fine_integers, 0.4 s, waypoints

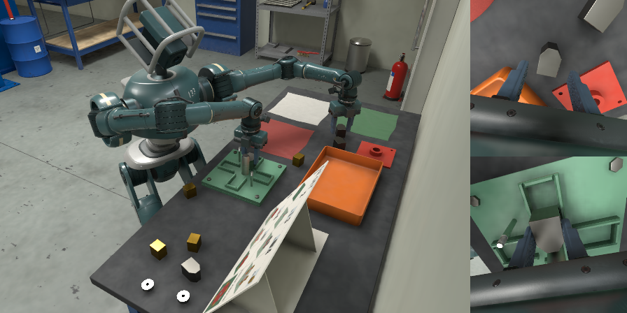R 307 179 58, 1 1 -100, 91 42 1, 36. L 396 563 88, -1 0 -100, 40 92 0, 56. Base. Camera 1116 -477 819, -66 48 -58, 59 81 -1
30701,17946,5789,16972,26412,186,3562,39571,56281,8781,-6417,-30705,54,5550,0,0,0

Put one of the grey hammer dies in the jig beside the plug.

30702,17954,5266,16968,26425,173,0,39553,56271,8800,-6417,-30707,52,5550,2,-5,0
